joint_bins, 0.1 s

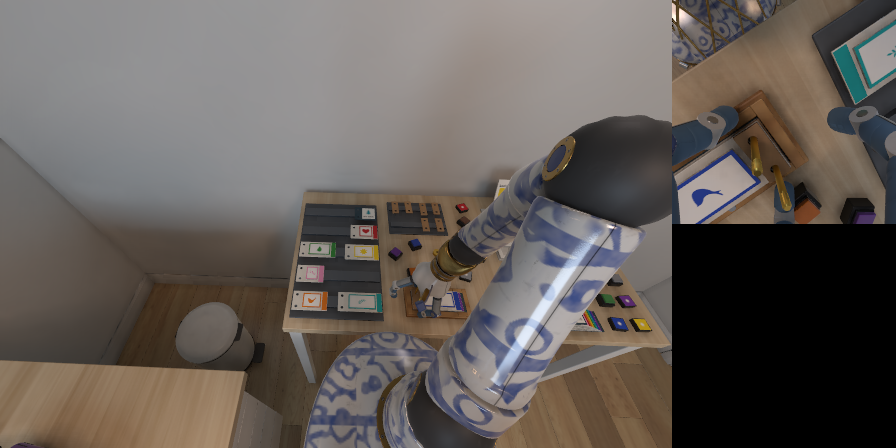R joints 31 24 12 140 24 23 -71, 339 -39 36, 1 25 -97, 88 45 13, 79, tips 0 -48 146, 39 23 146, -42 25 147. Torso joints 545. Base. Camera 16 153 743, 62 1 -78, 2 -100 0

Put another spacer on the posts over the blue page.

128 128 128 128 128 128 128 147 128 128 128 128 128 128 130 127 128 128 128 128 128
